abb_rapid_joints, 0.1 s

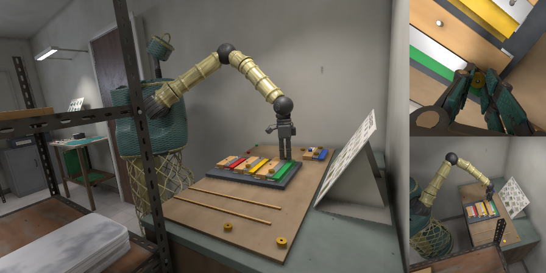R joints 122 -12 -36 96 53 -48 137, 762 -413 81, 0 0 -100, 19 98 0, 21. Torso joints 674. Camera 563 -1425 404, -17 97 -19, 98 15 -12
MoveAbsJ [122.0,-12.4,-36.3,96.4,52.9,-47.9,137.5], vmax, fine, tool0;
g_MoveTo 20.7;
Set_torso [673.9];

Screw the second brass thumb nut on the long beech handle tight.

MoveAbsJ [121.9,-12.4,-36.4,96.4,53.0,-48.0,138.0], vmax, fine, tool0;
g_MoveTo 34.9;
